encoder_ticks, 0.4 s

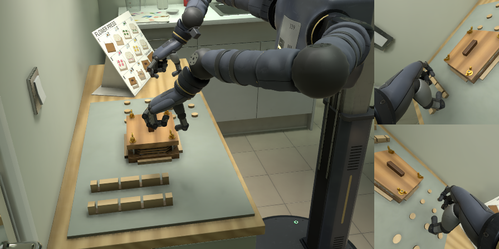R joints 104 61 -110 132 53 -67 76, 468 -201 154, 1 0 -100, 100 9 1, 28, tips 16 17 106, 16 77 108, 6 44 74, -10 40 66, -21 40 59. L joints 101 56 -109 122 59 -54 58, 510 169 145, 1 0 -100, -94 34 -1, 29, tips 16 -17 107, 16 -78 108, 7 -43 74, -9 -40 65, -22 -39 59. Torso joints 706. Base. Camera 594 1087 635, -13 -88 -46, -99 17 -3
3234,2744,796,3556,2655,1287,2912,28,16,17,106,16,77,108,6,44,74,-10,40,66,-21,40,59,3202,2681,807,3432,2716,1429,2708,29,16,-17,107,16,-78,108,7,-43,74,-9,-40,65,-22,-39,59,706,0,0,2048

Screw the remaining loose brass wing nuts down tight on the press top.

3247,2790,798,3555,2686,1322,2827,28,16,17,106,16,77,107,6,44,74,-10,41,66,-21,40,58,3231,2766,821,3523,2713,1337,2783,29,16,-16,106,16,-77,108,7,-43,74,-9,-40,65,-21,-39,60,706,0,0,2048
